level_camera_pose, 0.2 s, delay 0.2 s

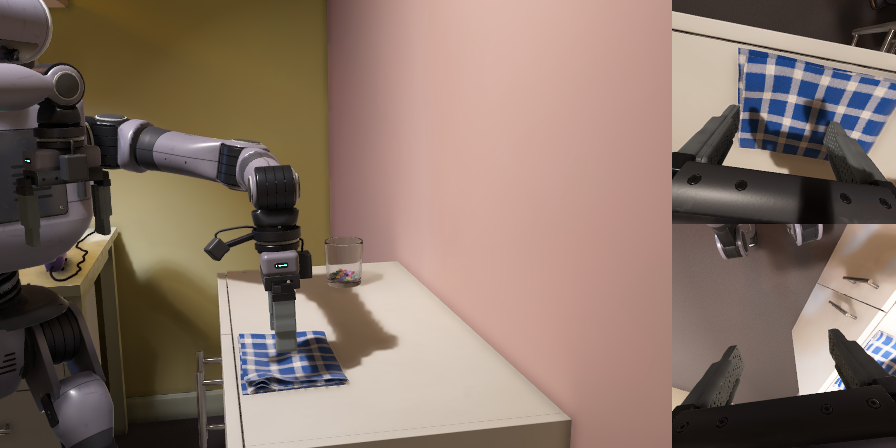R -391 203 974, 0 100 0, 70 0 72, 94. L -81 346 938, 4 100 -4, -17 5 98, 94. Camera 1207, 0 20 98, 100 1 0
R402551494500600500570500572094 L480587484504600496483505598094

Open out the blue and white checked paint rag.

L479582474507599491482510598094
